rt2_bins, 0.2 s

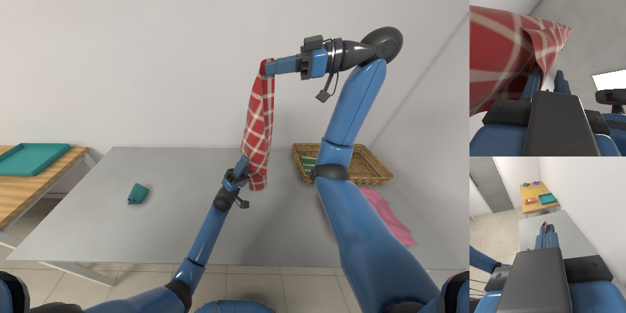R 567 -91 1500, 25 95 -21, 97 -23 9, 2. L 507 -46 1232, 21 -43 88, -62 63 46, 30. Base. Head 0 42. Camera 114 0 1601, 74 0 -67, 0 -100 0

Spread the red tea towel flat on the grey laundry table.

0 128 128 128 128 128 128 255 128 128 128 128 128 128 174 128 128 128 128 128
